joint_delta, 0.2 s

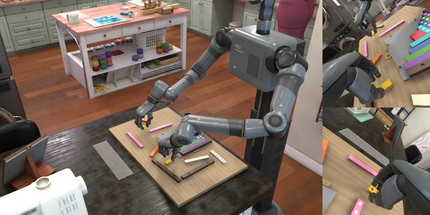R joints 11 33 -28 103 11 -63 38, 589 -221 63, 4 -1 -100, 100 1 4, 12, tips 17 31 123, 25 61 124, 6 60 125, -13 40 59. L joints 43 38 -52 85 79 -54 -37, 590 53 59, 0 -4 -100, -25 97 -4, 25, tips 17 -26 124, 25 -67 125, 6 -68 125, -13 -41 67. Torso joints 843. Base. Camera 1130 1016 997, -40 -76 -52, -88 48 -2

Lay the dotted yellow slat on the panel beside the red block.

R477471461547443469528488t501510497i500494498m500494497r500501499 Lt499500500i500500500m500500500r500500500 B500500500
